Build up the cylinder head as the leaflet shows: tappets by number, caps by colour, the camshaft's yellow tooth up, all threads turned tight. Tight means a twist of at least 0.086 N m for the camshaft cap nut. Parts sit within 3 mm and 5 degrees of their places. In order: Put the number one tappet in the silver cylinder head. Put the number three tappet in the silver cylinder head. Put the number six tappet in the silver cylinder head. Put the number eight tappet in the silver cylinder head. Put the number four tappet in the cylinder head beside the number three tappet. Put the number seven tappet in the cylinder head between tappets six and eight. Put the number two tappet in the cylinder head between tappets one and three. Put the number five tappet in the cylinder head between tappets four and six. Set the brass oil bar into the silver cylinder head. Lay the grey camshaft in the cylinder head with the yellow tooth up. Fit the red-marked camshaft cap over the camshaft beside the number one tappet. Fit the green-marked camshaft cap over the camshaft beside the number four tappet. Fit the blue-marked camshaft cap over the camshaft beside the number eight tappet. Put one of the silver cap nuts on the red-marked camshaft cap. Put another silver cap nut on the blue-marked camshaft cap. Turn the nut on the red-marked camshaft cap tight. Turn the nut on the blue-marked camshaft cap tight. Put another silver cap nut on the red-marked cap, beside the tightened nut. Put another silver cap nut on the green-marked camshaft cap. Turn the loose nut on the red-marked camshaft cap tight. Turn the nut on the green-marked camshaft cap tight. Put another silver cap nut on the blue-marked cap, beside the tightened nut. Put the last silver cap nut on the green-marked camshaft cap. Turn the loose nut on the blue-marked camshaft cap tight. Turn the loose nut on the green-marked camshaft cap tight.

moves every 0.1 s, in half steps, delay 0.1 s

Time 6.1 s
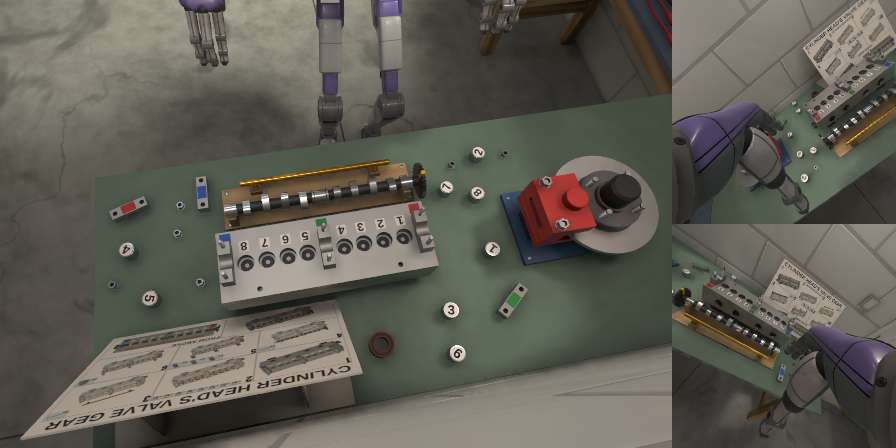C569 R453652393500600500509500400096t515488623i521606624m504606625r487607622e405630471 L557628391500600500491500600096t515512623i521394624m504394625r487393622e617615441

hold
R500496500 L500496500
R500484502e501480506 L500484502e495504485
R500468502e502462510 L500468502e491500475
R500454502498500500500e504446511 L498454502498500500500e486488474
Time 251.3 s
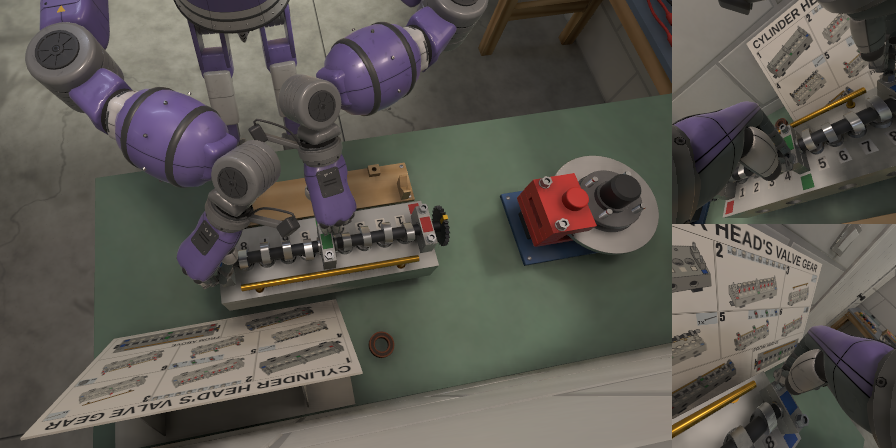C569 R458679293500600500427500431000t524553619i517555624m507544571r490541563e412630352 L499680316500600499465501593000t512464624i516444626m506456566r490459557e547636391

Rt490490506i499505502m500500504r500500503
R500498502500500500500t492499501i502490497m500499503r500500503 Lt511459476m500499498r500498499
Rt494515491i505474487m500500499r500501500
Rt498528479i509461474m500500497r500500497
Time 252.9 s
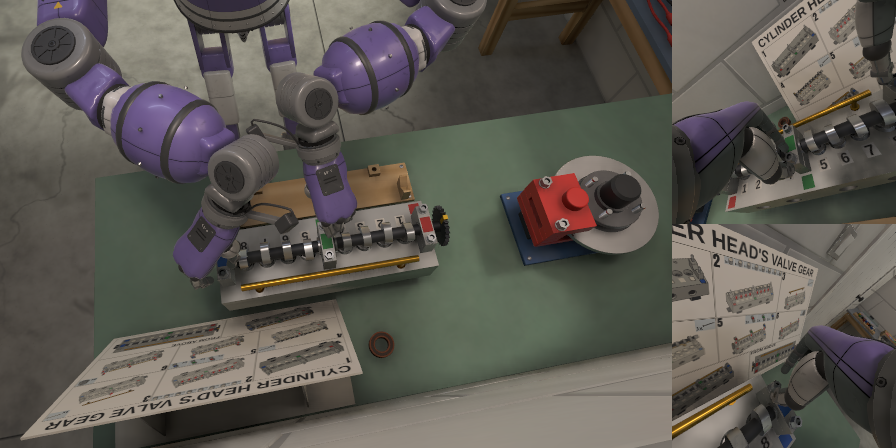C569 R458676293500600500427500431016t516525624i515568625m506544574r490540566e412628352 L499679317500600499460501592011t514471624i516436625m506455566r490458559e546635391

Lt501499500m500502505r500501505
Lm500501504r500501504
Rt499501500 Li500501500r500501503
R500500502500498500500 L500500500500502500500m500500502
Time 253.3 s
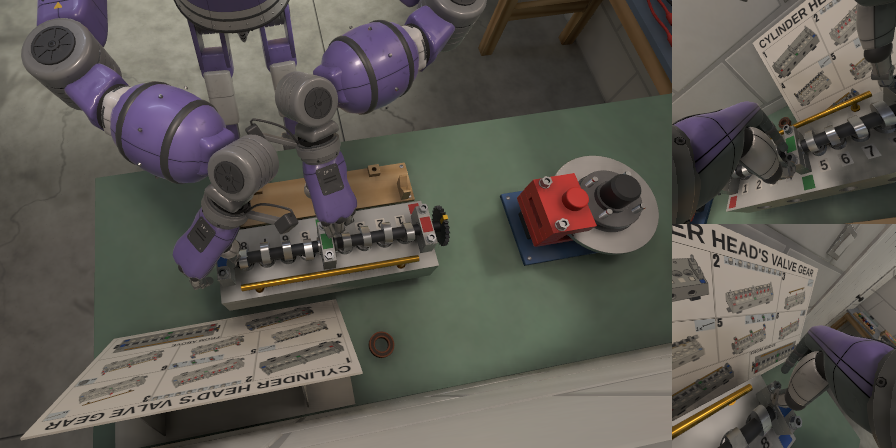C569 R457676293500600500427500431016t516525624i514569625m506544574r490540566e412628352 L499678317500600499460501592009t515470624i515435626m506457572r490459565e546635390

R500500502500486500500 L500500500500512500500m500500502
R500500502500474500500 L500500502500522500500
R500500502500468500500 L500500502502528500500
R500500502500466500500 L500500500502528500500
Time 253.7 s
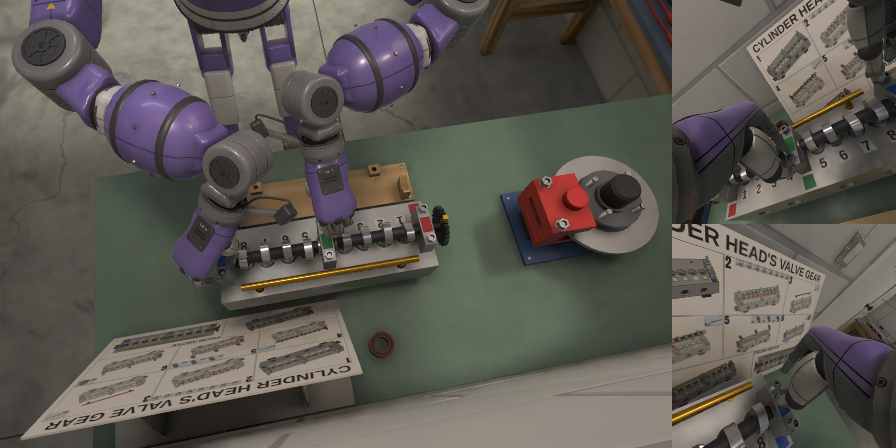C569 R458676294500600500436500423016t515526624i514569625m506544574r490540566e409628352 L499678317500600499470501595009t515470624i515436626m506457574r490459566e547635392

R500500502500466500500 L500500500500530502500
R500500502500466500500 L500500500500528502500
R502500502500466500500 L500504502500518500500
R500500502500466500500e469494498 L500510500
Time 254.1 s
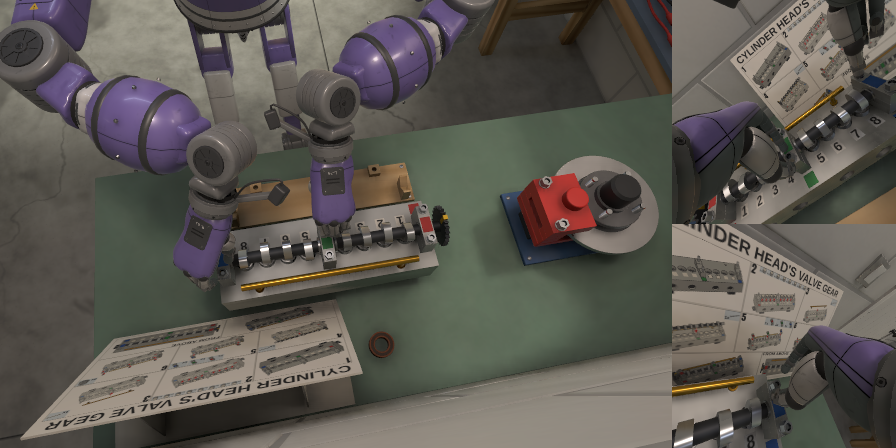C569 R458676294500600500457500410016t515526624i514569625m506544574r490540566e402628351 L499678317500600500489500599009t515470624i515436626m506457574r490459566e550635394

R500502502500466500500
R500502502500468500500
R500514500500480500500
R500526500
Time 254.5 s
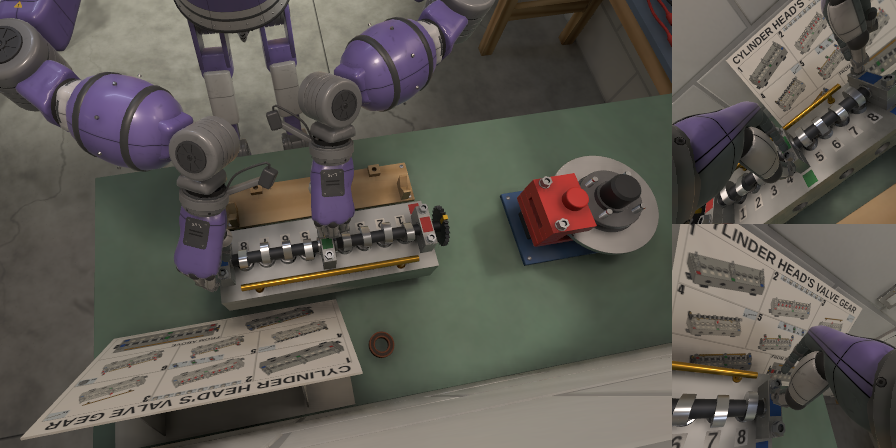C569 R458676294500600499478499402016t515526624i514569625m506544574r490540566e395628351 L499680317500600500490500600009t515470624i515436626m506457574r490459566e551636395

R502522500
hold
R500500500
Rt500502500i499498500 Lt500498500i500504500
Rt500504500i499496500 Lt500496500i500506500
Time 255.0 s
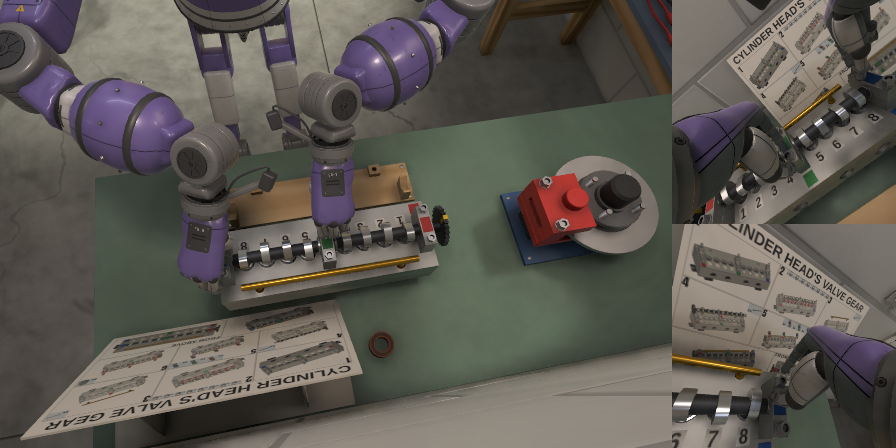C569 R458680294500600500479500402016t515526624i514569625m506544574r490540566e394630352 L499680317500600500490500600009t515470624i515436626m506457574r490459566e551636395

Rt500504500 Li500506500
Rt500504500i499496500 Lt500496500i500503499
Rt500504500i499496500 Lt500496500i500501499
Ri499495500 Lt500501500i500503499
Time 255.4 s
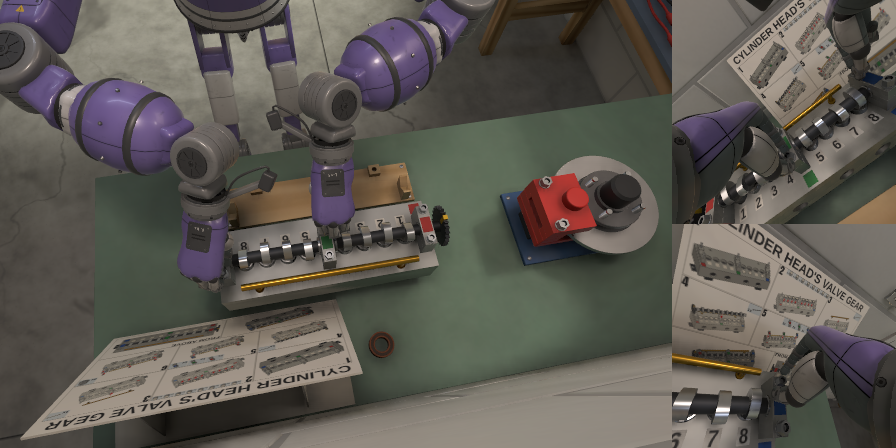C569 R458680294500600500479500402010t515530624i515565626m506544574r490540566e394630352 L499679317500600500490500600003t515466624i515440626m506457574r490459566e551636395

Rt500504500i500495500 Lt502485494i504520493m500500498r500500499
Rt500504500i500495500 Lt504469485i507535483m500500497r500500497
Rt500504500i499498500 Lt506460476i509543472m500500497
Rt499500500i500497499 Lm500500497r500500497
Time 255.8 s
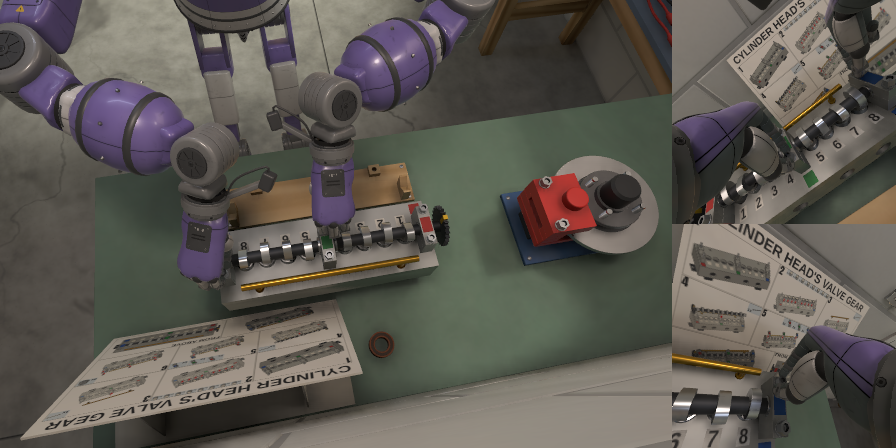C569 R458680294500600500479500402003t515534624i515560626m506544574r490540566e394630352 L499680317500600500490500600000t515464624i517442626m506457573r490459564e551636395

Rt501516494i502481492m500500498r500500499 Li509541473m500500497r500500497
R500500500t504531485i506466482m500500497r500500497 Lt507462478m500500497
Rt506541476i509458473m500500497 L500500500500502500500i509542472m500500497r500500497
R500498500500510500500i509459473m500500497r500500497 L500500500500510500500
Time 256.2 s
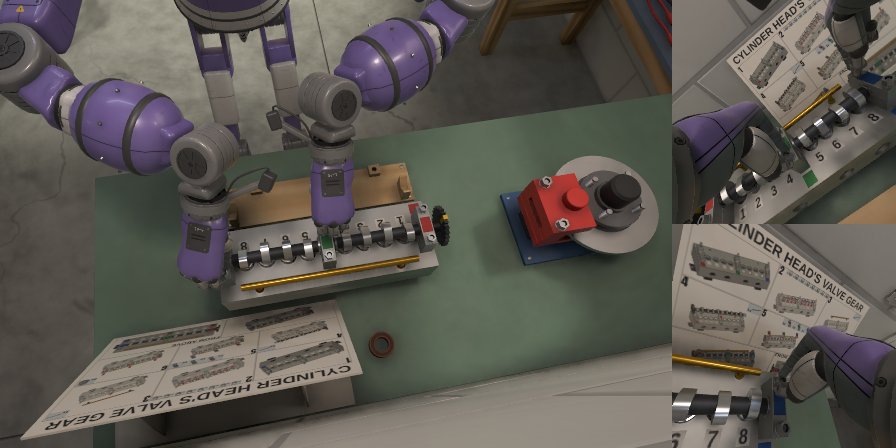C569 R458680294500600500479500402000t515536624i516558625m506544573r490540564e394630352 L499680317500600500490500600000t514463623i516442625m506457569r490459561e551636395

R500498500500520500500i509459473m500500497r500500497 L500500500502518500500m500500497r500499497
R500498500500524500500i509458473m500500497 L500500500502524500500
R500498500500524500500m500500497r500500497 L500500500500526500500i509542473m500500497r500499498e510490510
R500498500500526500500 L500500502500526500500
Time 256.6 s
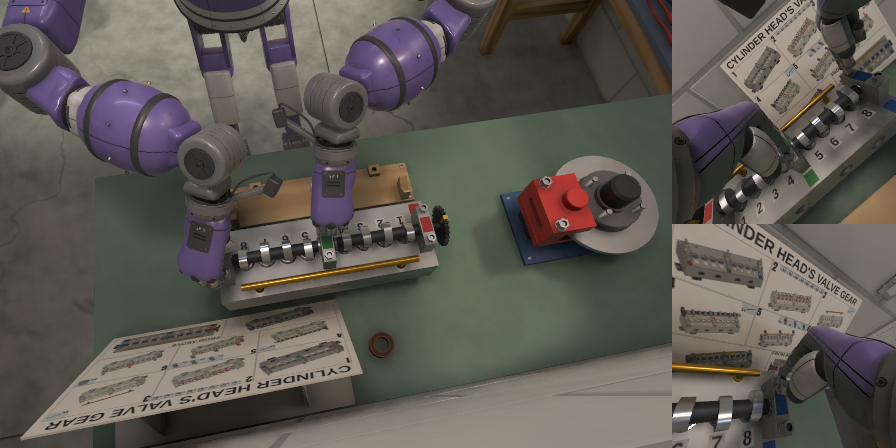C569 R458680294500600500469500405000t513537623i516558625m506544569r490540561e397630352 L499680317501600500501500600000t514463623i516442625m506456566r490459557e552635396

R498498500500526500500t509539477m500500497r500501497 L500498502500526502500
R498500500500526500500 L500500500500526502500m500499499r500499499
R498498500500524500500t511539477m500500497 L500500500500524500500
R498498500502526500500m500500497r500501499 L500500502500524500500
